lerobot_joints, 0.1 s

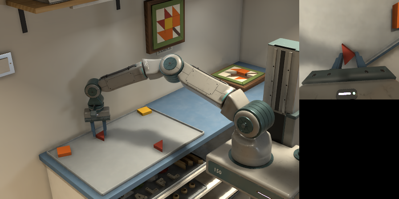R joints -91 -69 -130 58 -49 71 83, 315 -623 31, 0 0 -100, 79 -61 -1, 38. Torso joints 442. Base. Camera 1126 636 918, -60 -67 -44, -73 68 -5
{"j1.pos": -91.3, "j2.pos": -69.2, "j3.pos": -130.2, "j4.pos": 58.3, "j5.pos": -49.1, "j6.pos": 71.3, "j7.pos": 82.5, "grip.pos": 34, "t1.pos": 442.2, "forward.pos": 0.0, "left.pos": 0.0, "turn_left.pos": 0.0}

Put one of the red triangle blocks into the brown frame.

{"j1.pos": -91.3, "j2.pos": -69.2, "j3.pos": -130.2, "j4.pos": 58.3, "j5.pos": -49.1, "j6.pos": 71.3, "j7.pos": 82.5, "grip.pos": 31, "t1.pos": 442.2, "forward.pos": -0.1, "left.pos": 0.0, "turn_left.pos": 0.0}
